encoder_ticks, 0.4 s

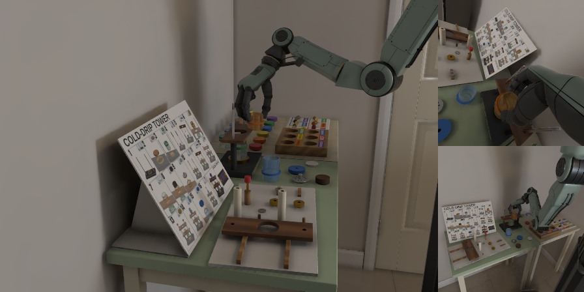R joints 60 20 93 34 -95 -60, 454 -397 189, 0 -1 -100, 99 15 0, 45, tips 19 23 149, 31 87 150, 8 87 150, -13 51 67. Torso joints 781. Base. Camera 1053 879 529, -33 -89 -30, -94 35 -1
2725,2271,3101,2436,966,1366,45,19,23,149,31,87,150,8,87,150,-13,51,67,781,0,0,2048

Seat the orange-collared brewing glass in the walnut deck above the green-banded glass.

2704,2344,2978,2417,1036,1384,31,20,39,146,30,80,149,8,80,148,-13,51,67,781,0,0,2048
